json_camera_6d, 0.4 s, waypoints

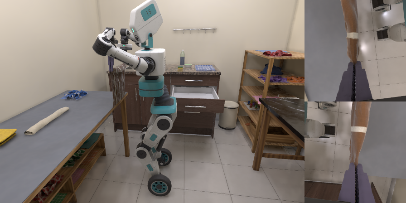R -250 -348 1645, -5 93 36, -98 -11 14, 3. L -303 -235 1345, -5 93 36, 98 11 -14, 3. Base. Camera 1351, -2 -94 -35
{"right": {"position": [-0.250, -0.348, 1.645], "rotation": [-0.170, 0.351, -0.921, -0.984, -0.109, 0.140], "gripper": 0.003}, "left": {"position": [-0.303, -0.235, 1.345], "rotation": [0.168, -0.349, 0.922, 0.984, 0.106, -0.139], "gripper": 0.003}, "base": [0.000, 0.000, 0.000]}

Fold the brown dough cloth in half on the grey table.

{"right": {"position": [-0.244, -0.346, 1.645], "rotation": [-0.170, 0.350, -0.921, -0.984, -0.103, 0.143], "gripper": 0.005}, "left": {"position": [-0.296, -0.233, 1.344], "rotation": [0.169, -0.349, 0.922, 0.984, 0.107, -0.140], "gripper": 0.000}, "base": [0.000, 0.000, 0.000]}
